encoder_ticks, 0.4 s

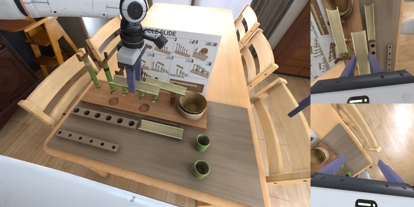R joints 124 71 -112 114 104 -94 88, 389 -343 972, 0 0 -100, -72 -70 0, 128. L joints 107 33 -110 92 102 -84 -35, 494 186 910, 0 9 -100, -100 1 0, 46. Torso joints 318. Base. Head 14 52. Camera 143 18 1280, 60 15 -79, 24 -97 0
3456,2854,770,3350,3227,973,3046,128,3268,2426,801,3094,3203,1091,1645,46,318,0,0,2048,2208,2639

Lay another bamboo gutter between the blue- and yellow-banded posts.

3457,2854,770,3350,3227,973,3046,128,3261,2365,801,2838,3206,1035,1455,37,317,0,0,2048,2209,2638
